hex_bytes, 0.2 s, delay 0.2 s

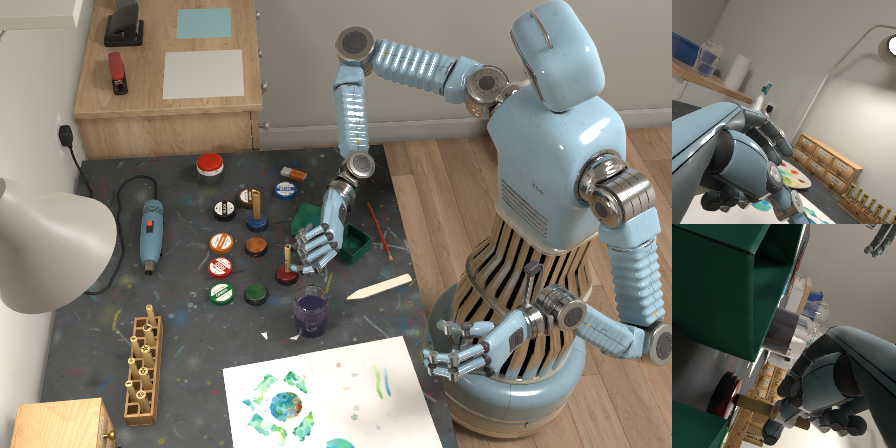R -47 1150 955, -91 35 -20, 20 -4 -98, 15, tips 17 62 127, 16 116 127, 7 70 81, -10 63 71, -21 61 63. L 217 1056 692, -89 31 34, 41 23 88, 75, tips 16 -43 128, 26 -135 127, 6 -135 127, -9 -63 71, -21 -61 63. Camera 1216, 3 74 67, 100 -4 0

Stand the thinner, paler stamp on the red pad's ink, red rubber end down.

7978096E2800800800BBE7FE79280180086C8008008008008008008008008008008008008008008008004E2800800800800800800800800800800800800800800800
